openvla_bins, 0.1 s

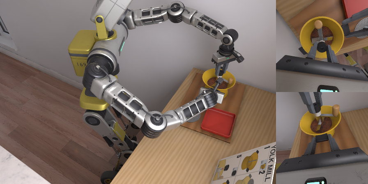R 387 -2 1175, 41 -18 89, 89 29 -35, 40. L 432 -105 1202, 6 70 71, -93 30 -22, 31. Base. Camera 955, -6 -70 -71

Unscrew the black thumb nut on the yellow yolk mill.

128 128 128 128 128 128 1 128 128 128 129 144 144 0 128 128 128
